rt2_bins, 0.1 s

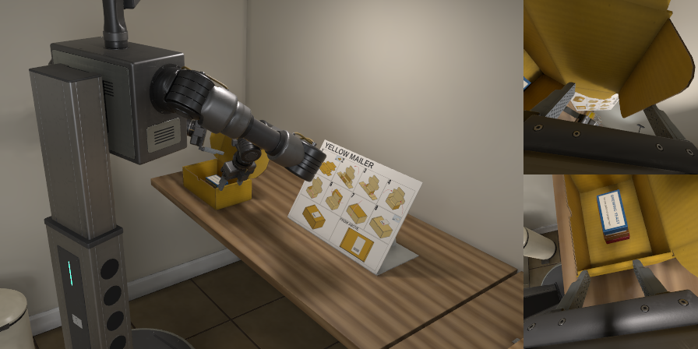R 440 -65 92, 14 52 -85, 96 -26 0, 70. L 547 59 210, 54 -81 -23, 29 -8 95, 110. Base. Camera -841 -1187 887, 72 56 -41, 62 -79 3

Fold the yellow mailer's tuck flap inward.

0 128 128 128 128 128 128 93 126 130 119 129 131 128 0 128 128 128
